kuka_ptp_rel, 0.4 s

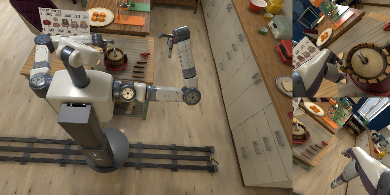R joints -43 86 92 114 94 -101 20, 375 -459 1286, 0 0 -100, 100 0 0, 96, tips 15 -12 123, 21 106 124, 4 106 125, -13 107 122, -28 104 102. L joints 87 20 -91 97 51 -80 81, 589 1 1024, -2 0 -100, -100 0 2, 16, tips 15 -25 125, 15 -69 126, 7 -42 71, -10 -41 63, -22 -39 58. Torso joints 753. Base. Camera -428 -269 2023, 51 -6 -86, 2 -100 8

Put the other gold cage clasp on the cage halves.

L: PTP_REL {A1 1.03, A2 0.56, A3 1.01, A4 0.69, A5 1.22, A6 -1.03, A7 -0.68}
L: GRIP(14.3)
L: SET_middle({middle_x 0.0, middle_y -0.8, middle_z 1.8})
L: SET_ring({ring_x 0.1, ring_y 1.1, ring_z 3.2})
